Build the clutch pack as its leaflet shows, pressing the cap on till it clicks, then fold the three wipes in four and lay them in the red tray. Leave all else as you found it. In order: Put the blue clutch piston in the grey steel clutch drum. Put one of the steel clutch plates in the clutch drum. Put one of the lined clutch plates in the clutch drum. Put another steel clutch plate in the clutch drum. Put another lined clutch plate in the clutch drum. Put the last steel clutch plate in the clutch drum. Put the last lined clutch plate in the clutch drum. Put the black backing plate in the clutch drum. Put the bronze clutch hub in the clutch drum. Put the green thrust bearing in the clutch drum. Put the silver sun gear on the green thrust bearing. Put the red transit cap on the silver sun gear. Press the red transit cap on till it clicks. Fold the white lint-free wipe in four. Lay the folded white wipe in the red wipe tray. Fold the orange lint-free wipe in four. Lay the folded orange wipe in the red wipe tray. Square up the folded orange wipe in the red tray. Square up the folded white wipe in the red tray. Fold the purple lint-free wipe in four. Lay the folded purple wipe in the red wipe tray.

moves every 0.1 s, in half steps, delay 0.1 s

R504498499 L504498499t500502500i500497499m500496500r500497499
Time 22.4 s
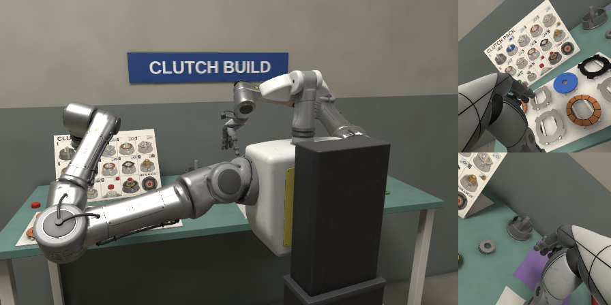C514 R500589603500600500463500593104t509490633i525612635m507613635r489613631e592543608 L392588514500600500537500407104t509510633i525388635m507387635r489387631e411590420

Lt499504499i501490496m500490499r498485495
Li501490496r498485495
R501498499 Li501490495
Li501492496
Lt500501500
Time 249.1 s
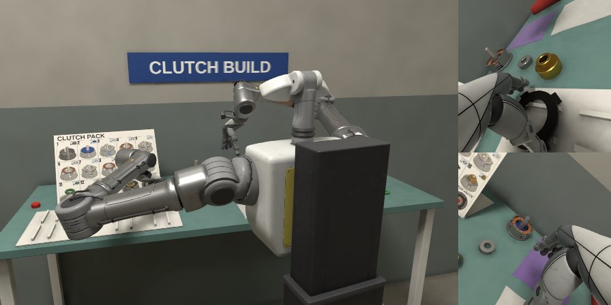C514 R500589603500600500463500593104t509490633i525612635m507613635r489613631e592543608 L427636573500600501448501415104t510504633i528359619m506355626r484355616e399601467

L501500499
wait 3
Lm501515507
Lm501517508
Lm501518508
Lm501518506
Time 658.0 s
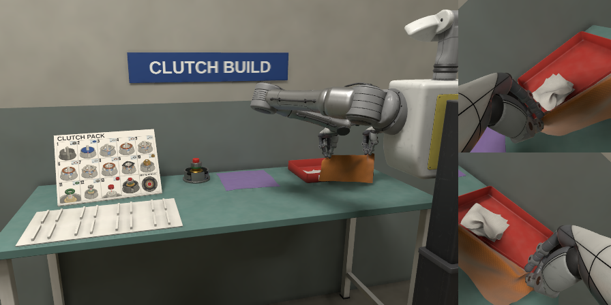C514 R663604647500600500477500597000t518544633i526559635m506559634r489546560e757551626 L612604636500600500523500403000t518454633i526440636m506444633r489454560e534534582

R523498525t500506498e526484489 L525498520t500494498
R521498519t500506498 L522498517t500494498
R517498515t500506498 L517498515500500500500t500494498
R512498510t500506498 L511498509t500494498
R506498506t500506498 L506496506t500494498
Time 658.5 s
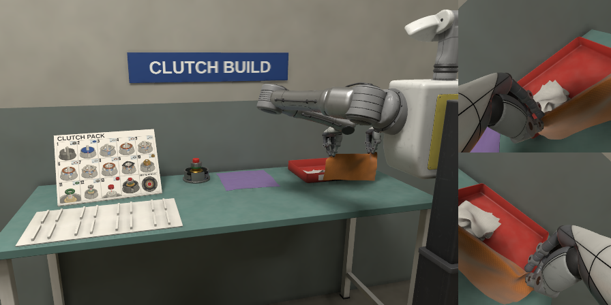C514 R668604653500600500476500597000t518544633i526559635m506559634r489546560e764548624 L618604641500600500524500403000t518454633i526440636m506444633r489454560e540536587

R501498501t500506498 Lt500494498
Rt500506498 Lt500494498
Rt500506498 L500500497t500494498
R500498497t500506498 Lt500494498
Rt500506498 Lt500494498
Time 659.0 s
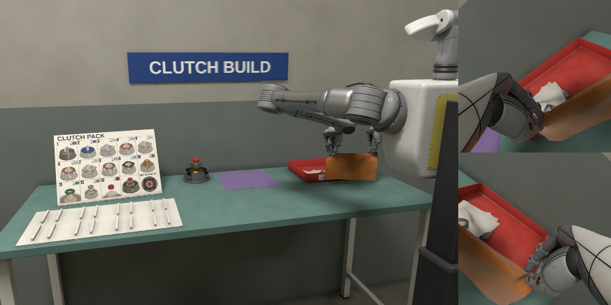C514 R669604654500600500476500597000t518544633i526559635m506559634r489546560e764548623 L619604642500600500524500403000t518454633i526440636m506444633r489454560e541536588

Rt500506498 Lt500494498
Rt500506498 Lt500494498
R497498497t500506498 L497498497t500494498
Rt500506498 Lt500494498
Rt500506498 Lt500494498
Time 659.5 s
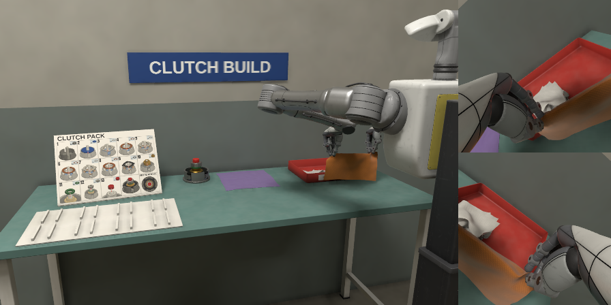C514 R669604654500600500476500597000t518544633i526559635m506559634r489546560e764548623 L618604642500600500524500403000t518454633i526440636m506444633r489454560e541536588

Rt500506498 Lt500494498
Rt500506498 Lt500494498
Rt500506498 Lt500494498
Rt500506498 Lt500494498
Rt500506498 Lt500494498
Rt500506498 Lt500494498
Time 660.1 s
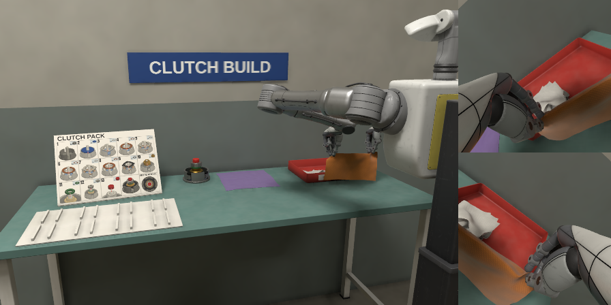C514 R668604654500600500476500597000t518544633i526559635m506559634r489546560e764548623 L618604642500600500524500403000t518454633i526440636m506444633r489454560e541536588

Rt500506498 Lt500494498
Rt500506498 Lt500494498
Rt500506498 Lt500494498
Rt500506498 Lt500494498
Rt500506498 Lt500494498
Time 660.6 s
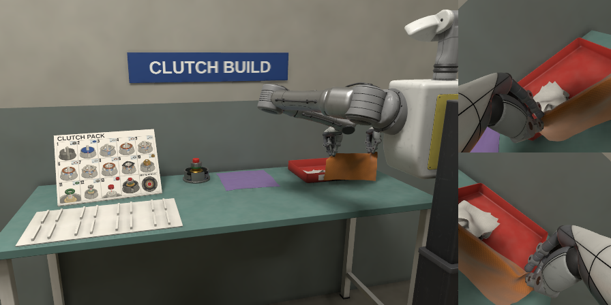C514 R668604654500600500476500597000t518544633i526559635m506559634r489546560e764548623 L618604642500600500524500403000t518454633i526440636m506444633r489454560e541536588

Rt500506498 Lt500494498
Rt500506498 Lt500494498
Rt500506498 Lt500494498
Rt500506498 Lt500494498
Rt500506498 Lt500494498
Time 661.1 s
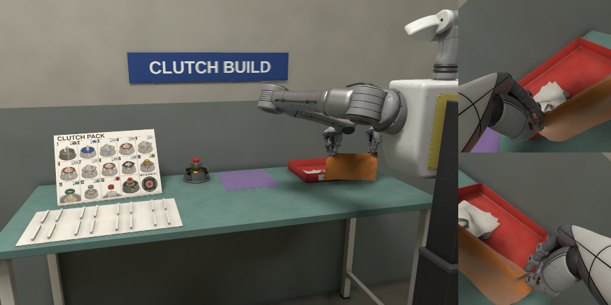C514 R668604654500600500476500597000t518544633i526559635m506559634r489546560e764548623 L618604642500600500524500403000t518454633i526440636m506444633r489454560e541536588

Rt500506498 Lt500494498
Rt500506498 Lt500494498
Rt500506498 Lt500494498
Rt500506498 Lt500494498
Rt500506498 Lt500494498
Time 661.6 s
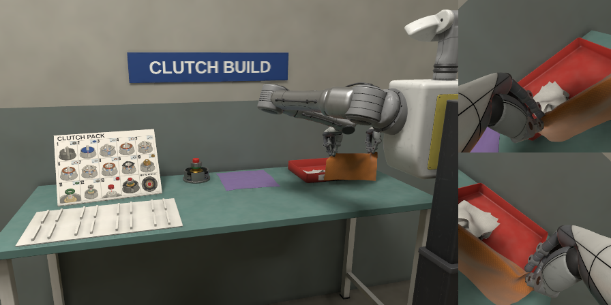C514 R668604654500600500476500597000t518544633i526559635m506559634r489546560e764548623 L618604642500600500524500403000t518454633i526440636m506444633r489454560e541536588

Rt500506498 Lt500494498
Rt500506498 Lt500494498i498507498
Rt500506498 Lt500494498
Rt500506498 Lt500494498
Rt500506498 Lt500493497m500501500
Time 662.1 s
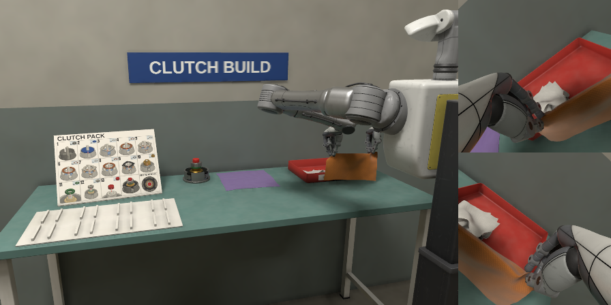C514 R668604654500600500476500597000t518544633i526559635m506559634r489546560e764548623 L618604642500600500524500403000t518454633i526441636m506444633r489454560e541536588

Rt500506498 Lt500493497
Rt500506498 Lt500493497
Rt500506498 Lt500493498
Rt500506498 Lt500493498
Rt500506498 Lt500493498
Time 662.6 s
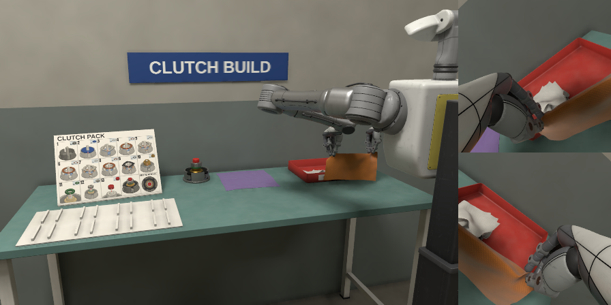C514 R668604654500600500476500597000t518544633i526559635m506559634r489546560e764548623 L618604642500600500524500403000t518454633i526441636m506445633r489454560e541536588

Rt500506498 Lt500493498
Rt500506498 Lt500493498
Rt500506498 Lt500493497
Rt500506498 Lt500493497i499508497m500501500
Rt500506498 Lt500493497
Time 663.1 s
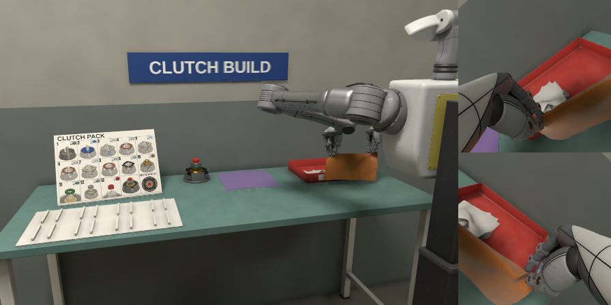C514 R668604654500600500476500597000t518544633i526559635m506559634r489546560e764548623 L618604642500600500524500403000t518454633i526440636m506444633r489454560e541536588

Rt500506498 Lt500493498
Rt500506498 Lt500493498
Rt500506498 Lt500493498
Rt500506498 Lt500493498
Rt500506498 Lt500493498
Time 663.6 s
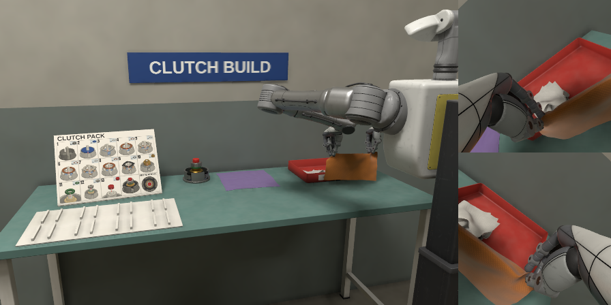C514 R668604654500600500476500597000t518544633i526559635m506559634r489546560e764548623 L618604642500600500524500403000t518453633i527441636m506445633r489454560e541536588

Rt500506498 Lt500493498
Rt500506498 Lt500493497
Rt500506498 Lt500493497m500502499
Rt500506498 Lt500493497
Rt500506498 Lt500493498
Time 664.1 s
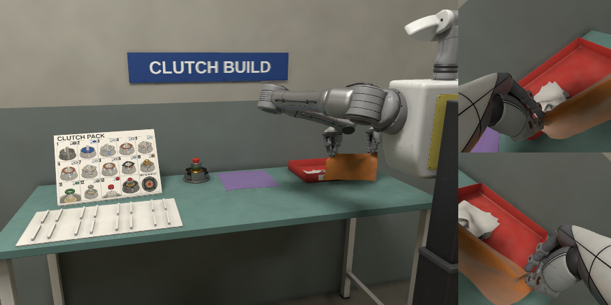C514 R668604654500600500476500597000t518544633i526559635m506559634r489546560e764548623 L618604642500600500524500403000t518453633i527441636m506445633r489454560e541536588

Rt500506498 Lt500493498m500501500
Rt500506498 Lt500493498
Rt500506498 Lt500493498
Rt500506498 Lt500493497
Rt500506498 Lt500493497
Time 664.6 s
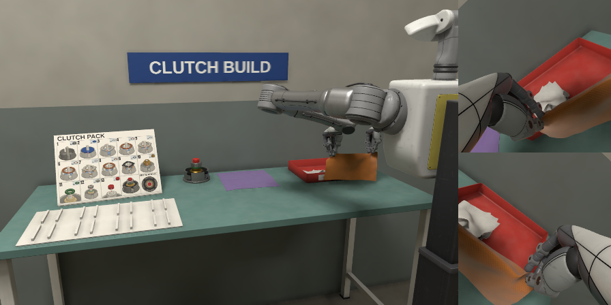C514 R668604654500600500476500597000t518544633i526559635m506559634r489546560e764548623 L618604642500600500524500403000t518453634i527441636m506445634r489454560e541536588

Rt500506498 Lt500493497i497508497
Rt500506498 Lt500493497
Rt500506498 Lt500492497
Rt500506498 Lt500492497
Rt500506498 Lt500492498i498508498
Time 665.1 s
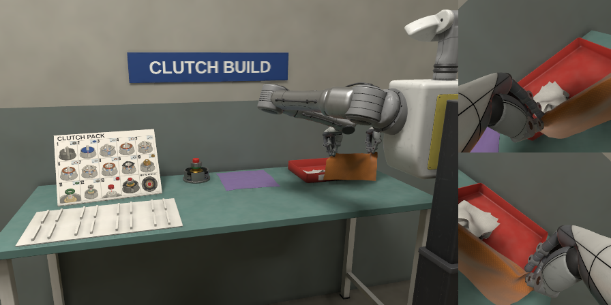C514 R668604654500600500476500597000t518544633i526559635m506559634r489546560e764548623 L618604642500600500524500403000t518454633i526441636m506445634r489454560e541536588

Rt500506498 Lt500492498
Rt500506498 Lt500492497
Rt500506498 Lt501491497i498508497m500502499
Rt500506498 Lt501491497
Rt500506498 Lt501491497
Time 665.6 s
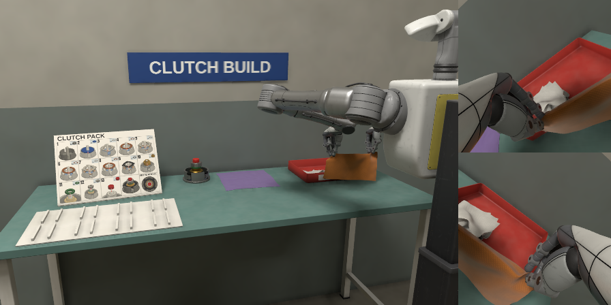C514 R668604654500600500476500597000t518544633i526559635m506559634r489546560e764548623 L618604642500600500524500403000t518454634i526441636m506446633r489454560e541536588

Rt500506498 Lt501491497
Rt500506498 Lt501491497
Rt500506498 Lt501491497
Rt500506498 Lt501492497
Rt500506498 Lt501492497
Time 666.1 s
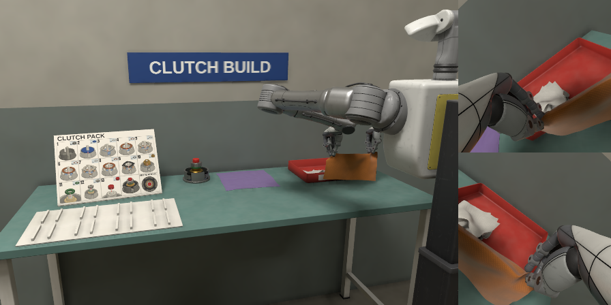C514 R668604654500600500476500597000t518544633i526559635m506559634r489546560e764548623 L618604642500600500524500403000t518454634i527441636m506446633r489454560e541536588

Rt500506498 Lt501492497
Rt500506498 Lt501491497
Rt500506498 Lt501491497
Rt500506498 Lt501492497
Rt500506498 Lt501492497
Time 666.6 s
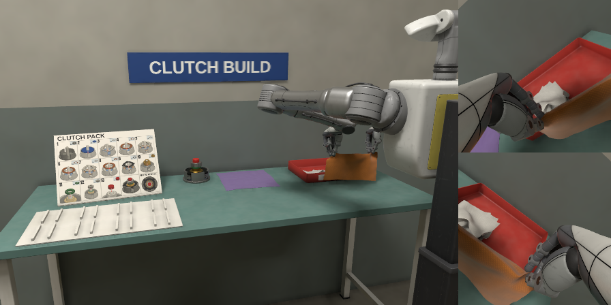C514 R668604654500600500476500597000t518544633i526559635m506559634r489546560e764548623 L618604642500600500524500403000t518454634i527441636m506446633r489454560e541536588

Rt500506498 Lt501492497
Rt500506498 Lt501492497
Rt500506498 Lt501492497
Rt500506498 Lt501492497
Rt500506498 Lt501492497
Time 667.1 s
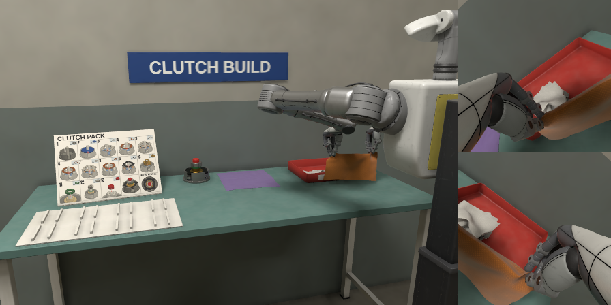C514 R668604654500600500476500597000t518544633i526559635m506559634r489546560e764548623 L618604642500600500524500403000t518454634i527441636m506446633r489454560e541536588

Rt500506498 Lt501492497
Rt500506498 Lt501492497
Rt500506498 Lt501492497
Rt500506498 Lt500492497
Rt500506498 Lt500492497
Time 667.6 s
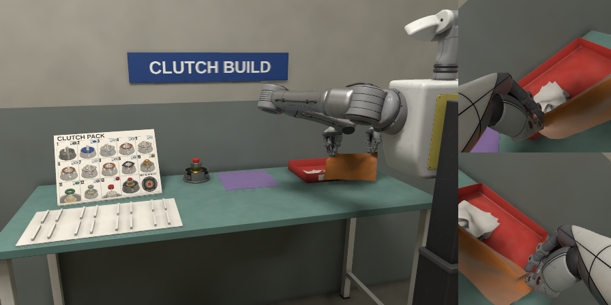C514 R668604654500600500476500597000t518544633i526559635m506559634r489546560e764548623 L618604642500600500524500403000t518454633i527441636m506446633r489454560e541536588

Rt500506498 Lt500492497
Rt500506498 Lt500492497
Rt500506498 Lt500492497
Rt500506498 Lt500492497
Rt500506498 Lt500492497
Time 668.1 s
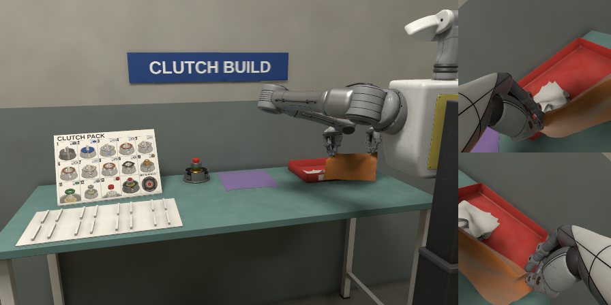C514 R668604654500600500476500597000t518544633i526559635m506559634r489546560e764548623 L618604642500600500524500403000t518454633i527441636m506446633r489454560e541536588

Rt500506498 Lt500492497
Rt500506498 Lt500492497
Rt500506498 Lt500492497
Rt500506498 Lt500492497
Rt500506498 Lt500492497
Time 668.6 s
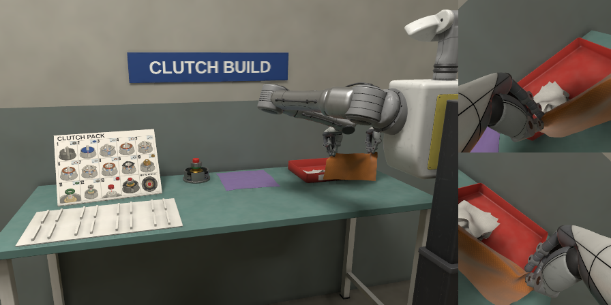C514 R668604654500600500476500597000t518544633i526559635m506559634r489546560e764548623 L618604642500600500524500403000t518454633i527441636m506446633r489454560e541536588

Rt500506498 Lt500492497
Rt500506498 Lt500492497
Rt500506498 Lt500492497
Rt500506498 Lt500492497
Rt500506498 Lt500492497
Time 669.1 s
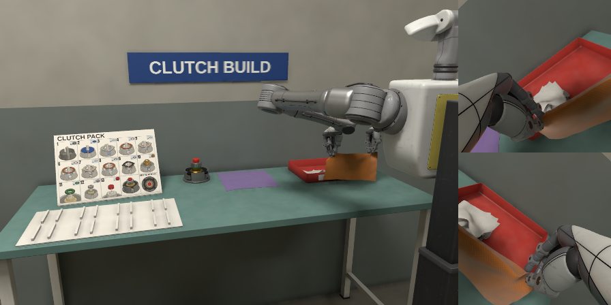C514 R668604654500600500476500597000t518544633i526559635m506559634r489546560e764548623 L618604642500600500524500403000t518454633i527441636m506446633r489454560e541536588

Rt500506498 Lt500492497
Rt500506498 Lt500492497
Rt500506498 Lt500492497
Rt500506498 Lt500492497
Rt500506498 Lt500492497
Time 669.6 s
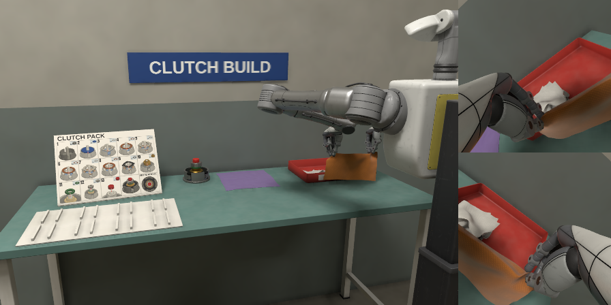C514 R668604654500600500476500597000t518544633i526559635m506559634r489546560e764548623 L618604642500600500524500403000t518454633i527441636m506446633r489454560e541536588

Rt500506498 Lt500492497
Rt500506498 Lt500492497
Rt500506498 Lt500492497
Rt500506498 Lt500492497
Rt500506498 Lt500492497
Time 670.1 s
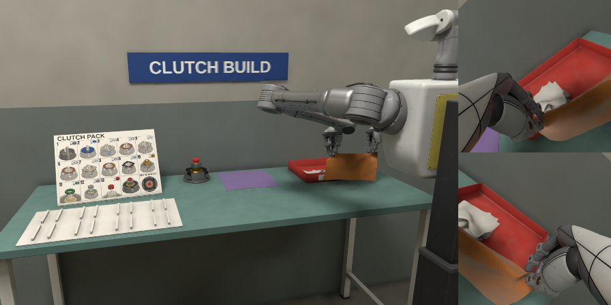C514 R668604654500600500476500597000t518544633i526559635m506559634r489546560e764548623 L618604642500600500524500403000t518453633i527441636m506446633r489454560e541536588

Rt500506498 Lt500492497
Rt500506498 Lt500492497
Rt500506498 Lt500492497
Rt500506498 Lt500492497
Rt500506498 Lt500492497
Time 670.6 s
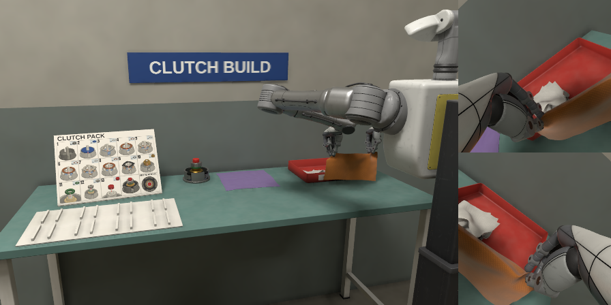C514 R668604654500600500476500597000t518544633i526559635m506559634r489546560e764548623 L618604642500600500524500403000t518453633i527441636m506446633r489454560e541536588

Rt500506498 Lt500492497
Rt500506498 Lt500492497
Rt500506498 Lt500492497
Rt500506498 Lt500492497
Rt500506498 Lt500492497
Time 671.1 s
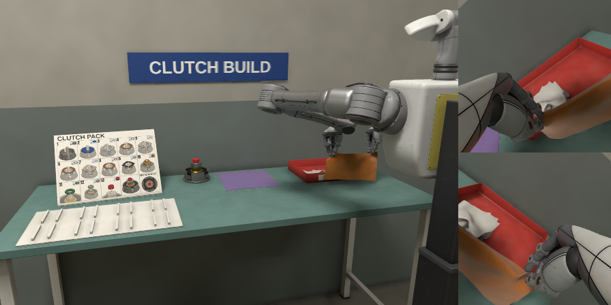C514 R668604654500600500476500597000t518544633i526559635m506559634r489546560e764548623 L618604642500600500524500403000t518453633i527441636m506446633r489454560e541536588

Rt500506498 Lt500492497
Rt500506498 Lt500492497
Rt500506498 Lt500492497
Rt500506498 Lt500492497
Rt500506498 Lt500492497
